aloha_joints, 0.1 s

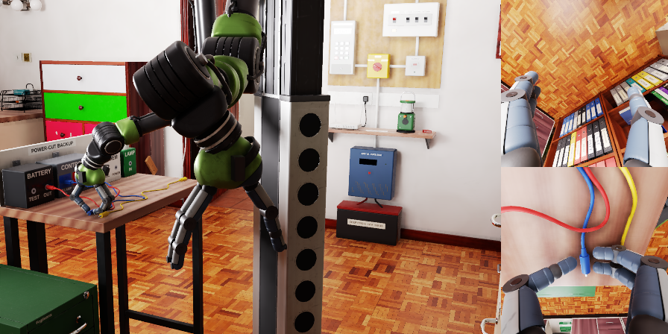R joints -5 -12 85 -35 -49 -118, 403 -236 802, -3 2 -100, -77 63 3, 20, tips 0 -18 128, 12 19 130, -12 18 130. L joints 58 33 61 -36 -113 -67, 316 716 1007, 0 0 -100, -100 0 0, 126, tips 0 75 145, 12 -74 147, -12 -74 147. Torso joints 795. Base. Camera 550 1373 1261, -37 -91 -20, -93 37 1
[1.017, 0.578, 1.067, -0.637, -1.976, -1.175, 1.00, 0.000, 0.075, 0.145, 0.012, -0.074, 0.147, -0.012, -0.074, 0.147, -0.087, -0.215, 1.492, -0.602, -0.860, -2.064, 0.16, 0.000, -0.018, 0.128, 0.012, 0.019, 0.130, -0.012, 0.018, 0.130, 0.795, 0.000, 0.000, 0.000]

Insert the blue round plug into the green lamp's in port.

[1.017, 0.578, 1.067, -0.637, -1.976, -1.175, 1.00, 0.000, 0.075, 0.145, 0.012, -0.074, 0.147, -0.012, -0.074, 0.147, -0.089, -0.210, 1.469, -0.612, -0.846, -2.049, 0.15, 0.000, -0.019, 0.129, 0.012, 0.017, 0.129, -0.012, 0.018, 0.130, 0.795, 0.000, 0.000, 0.000]
